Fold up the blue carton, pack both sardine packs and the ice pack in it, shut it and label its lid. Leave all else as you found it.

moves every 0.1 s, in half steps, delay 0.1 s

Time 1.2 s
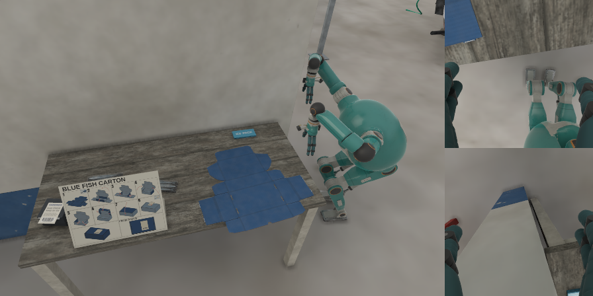C544 R644772661501600500502500400126t500425646i512574647m488574647e671740725 L619772541500600500499500600126t500575645i512426647m488426647e666735486

hold
R500496500 L500496500
R502490500e494498499 L500488500e494502499
R502480500e492492499 L502478500e490500499
R500472500e494482499 L502470500e492490499
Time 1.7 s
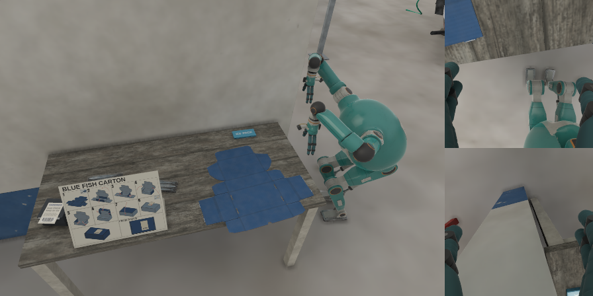C544 R645769661500600500502500400126t500425646i512574647m488574647e670739725 L619768540500600500498500600126t500575645i512426647m488426647e665735486

R500462500e494474497 L502462500e494480501
R500452500e494470497 L500454500500500502500e494474503
R500450500e493470495 L500452500e493474505
R500456500e496470496 L500454500e493472505
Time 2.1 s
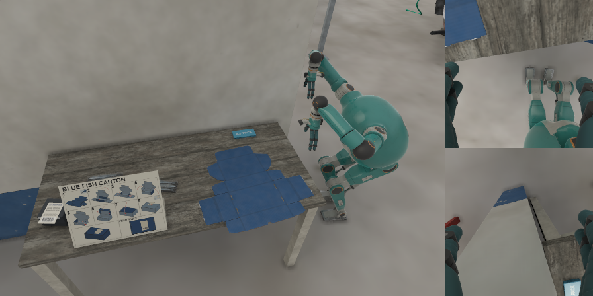C544 R645759661500600500502500400126t500425646i512574647m488574647e668732724 L619759541499600501499499600126t500575645i512426647m488426647e664730486

R500458500500500502500e498468496 L500458500e496468504
R500460500e500466498 L500460500e498468504
R502462500e498468498 L500460500e496468504
R500460500e498466498 L500458500e498466504
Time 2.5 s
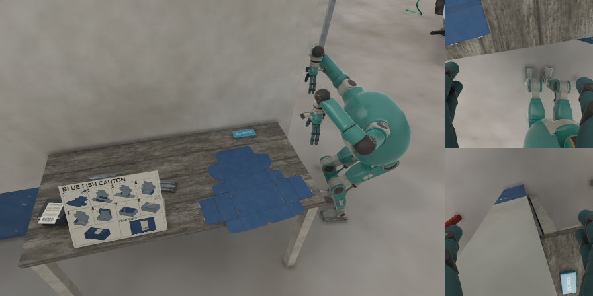C544 R645749661499600500502500400126t500425646i512574647m488574647e668725724 L619749541500600501499499600126t500575645i512426647m488426647e663723487

R500456500e500462496 L500456500e498464504
R500458500e502462498 L500460500e500464504
R500458500e502464498 L500458500e500464504
R500458500e502464498 L500458500e500464504
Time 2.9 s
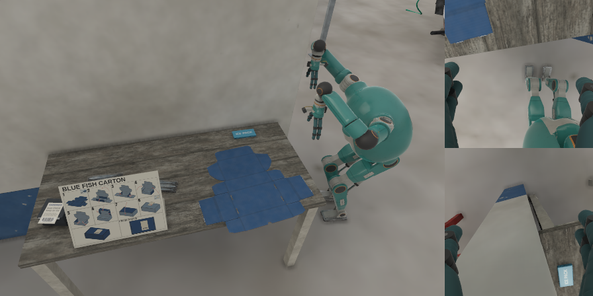C544 R645741661499600500502500400126t500425646i512574647m488574647e668717723 L619740541500600501499499600126t500575645i512426647m488426647e663715488

R502462500e502464498 L500462500e502464504
R502462500e504464500 L500462500e504464502
R500460500e504462498 L502458500500500502500e504462504
R500460500e504462498 L502460500e504464504
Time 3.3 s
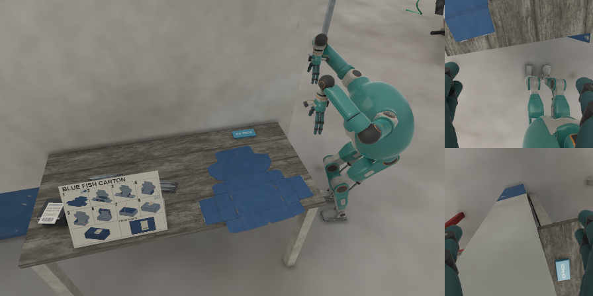C544 R645732661499600500502500400126t500425646i512574647m488574647e668709722 L620731541499600501499499600126t500575645i512426647m488426647e664707489

R500460500e506462497 L502460500e505462505
R500466500e508466499 L500464500e505464505
R502470500500500502500e506470499 L500468500e505468505
R502468498e508468499 L500468500e506466503
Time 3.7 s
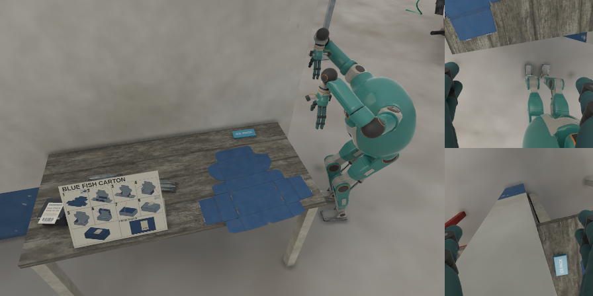C544 R645724661499600500502500400126t500425646i512574647m488574647e670701722 L620723541499600501499499600126t500575645i512426647m488426647e665699490

R500466498e508466499 L502466500e509464505
R500468500e508468499 L502468500e507466505
R500464500e510462499 L500464500e509460507
R500462500e514460496 L498462500e513458511
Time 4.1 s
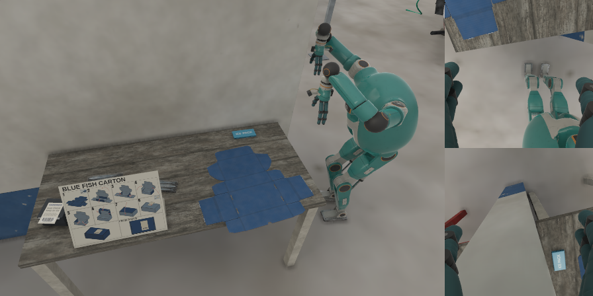C544 R645715661498600500502500400126t500425646i512574647m488574647e671693721 L620714541499600501499499600126t500575645i512426647m488426647e667691491

R498472500500500498500e516466496 L498474500e514462513
R496484500e514476496 L498486498500500498500e513472511
R496496500500500498500 L496498498e503490510
R494506501500500496500 L494510501500500498500e491508507
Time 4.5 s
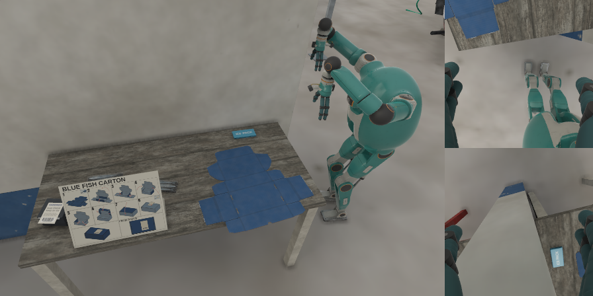C544 R645712661500600500502500400126t500425646i512574647m488574647e674688720 L620712540500600501499499600126t500575645i512426647m488426647e669685494

Le492508503
hold
hold
hold
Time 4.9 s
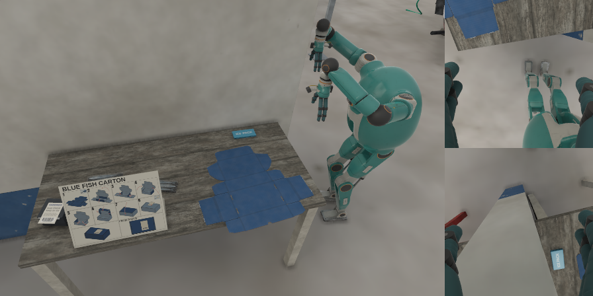C544 R644713661501600499502499400126t500425646i512574647m488574647e674688720 L619713541500600501499499600126t500575645i512426647m488426647e668687494

L500498500500500500500
L500500502
L503502508504500500500
R502498500 L506506515510502497500e505498495
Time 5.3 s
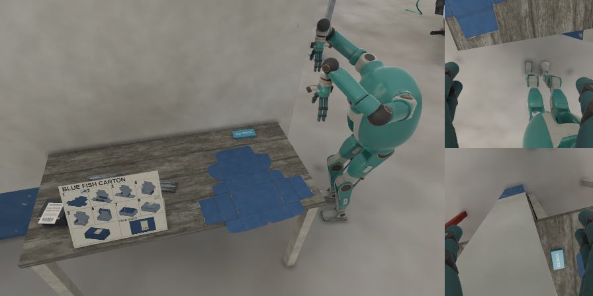C544 R644713661501600499502499400126t500425646i512574647m488574647e674688720 L619713541501600502498498600126t500575645i512426647m488426647e668687494

L509510523516502496500e507500491
L513514529520502496500e507506489
L516518536523500493500e509508487
L521514544527500493500e510508485
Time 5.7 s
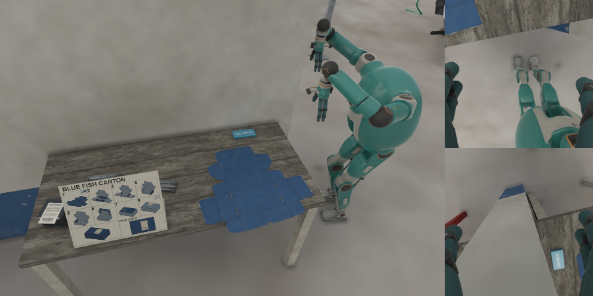C544 R644713661501600499502499400126t500425646i512574647m488574647e674688720 L622717549505598518499482598126t500575645i512426647m488426647e670688492

L526518551533498488500e510514483
L531514557539496485500e512516480
L535504560542492483500e518514478
L540502564544490479500e518516478
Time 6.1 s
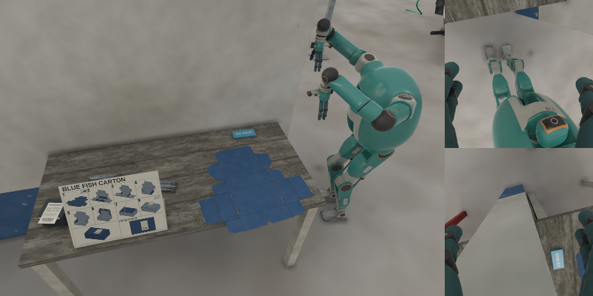C544 R644713661501600499502499400126t500425646i512574647m488574647e674688720 L629719561514590542493458591126t500575645i512426647m488426647e672691487

L540492566547486474500e518518478
L540484566551482468500e521518475
L536474562552476464500e523516475
L529464557552470460500e525516475
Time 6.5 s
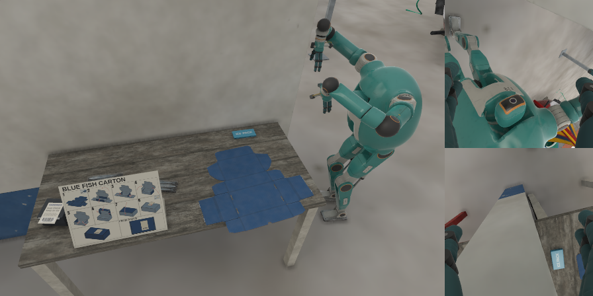C544 R644713661501600499502499400126t500425646i512574647m488574647e674688720 L637715576523564573469434568126t500575645i512426647m488426647e677695482

L518458550551466454500e527518475
Re496504498 L505454540550462448500e529516474
L489456527548456442500e533514474
L471466513545452434500e533516474
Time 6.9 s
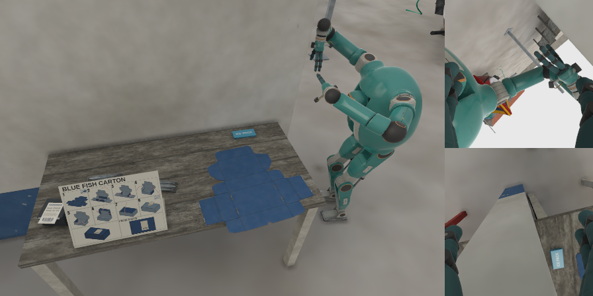C544 R644713661501600499502499400126t500425646i512574647m488574647e673689720 L637704586512520597423440521126t500575645i512426647m488426647e683698477

L454472501541448435500e532514478
L433488492537446439500e522520483
L412488488533444456500e511518491
L391498485525442471500e492522501
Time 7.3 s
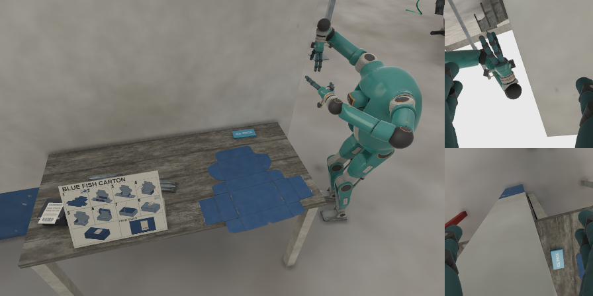C544 R644713661501600500502500400126t500425646i512574647m488574647e673689720 L623701584479497598406473479126t500575645i512426647m488426647e688701473

L385512479516444480500e483528506
L390532471506446481500e479532509
L401550465497448476500
L417574463490452469500e483536508
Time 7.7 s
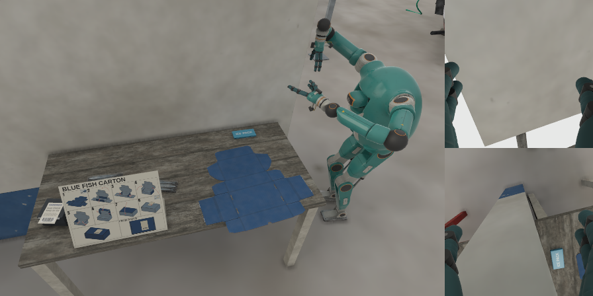C544 R644713661501600500502500400126t500425646i512574647m488574647e673689720 L599708578442500581419491442126t500575645i512426647m488426647e684708475

L437586463484460466500e485534510
L458602467479468462500e485534510
L478614470477476458500e485534510
L497614476475482455500e487532510
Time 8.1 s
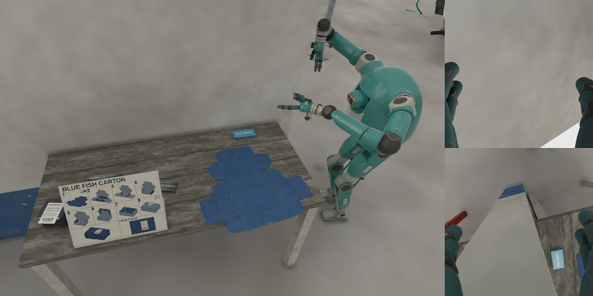C544 R644713661501600500502500400126t500425646i512574647m488574647e673689720 L589731570428529563434501425126t500575645i512426647m488426647e681715477

L516606480475490455500e489528509
L530604480478494452500e491528509
L535600476486492447500e495528507
L536590468495486442500e498524504
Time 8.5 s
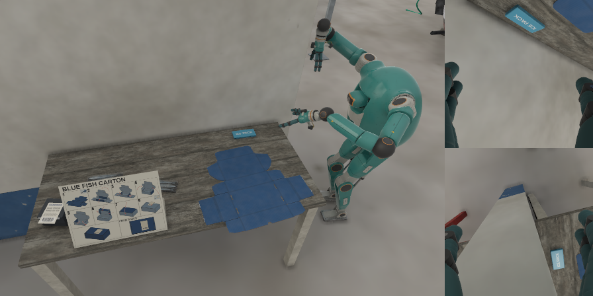C544 R644713661501600499502499400126t500425646i512574647m488574647e674689720 L595754565442562552441512420126t500575645i512426647m488426647e679721479

L536580462505480439500e502522502
L534568460509476443500e504520500
L534552464510476446500e504516498
L535544472509478453500e504514500
